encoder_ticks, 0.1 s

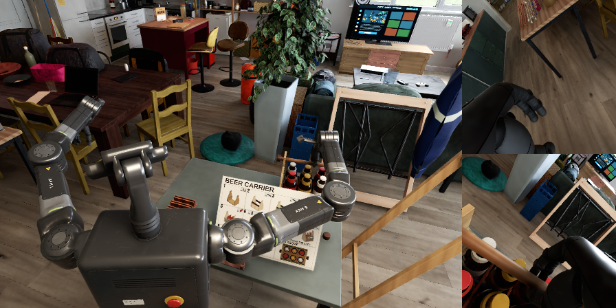R joints 107 73 -101 64 86 -59 9, 530 -614 238, -1 0 -100, 96 -29 0, 13, tips 15 34 124, 24 61 125, 6 61 125, -10 43 56, -22 42 51. L joints 108 32 -101 43 63 -96 84, 629 447 304, 0 1 -100, -20 -98 -1, 37, tips 15 -21 125, 24 -73 125, 6 -72 125, -10 -40 66, -21 -39 59. Torso joints 316. Base. Camera -433 -181 993, 81 -4 -59, -4 -100 1
3265,2875,904,2778,3030,1371,2155,13,15,34,124,24,61,125,6,61,125,-10,43,56,-22,42,51,3271,2417,899,2541,2769,957,3005,37,15,-21,125,24,-73,125,6,-72,125,-10,-40,66,-21,-39,59,316,0,0,2048

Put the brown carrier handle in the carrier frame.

3266,2874,906,2773,3032,1369,2151,0,17,52,117,22,51,122,5,52,121,-10,43,56,-22,42,51,3271,2417,899,2541,2769,957,3005,38,15,-21,125,24,-73,125,6,-73,125,-10,-40,65,-21,-39,58,316,0,0,2048
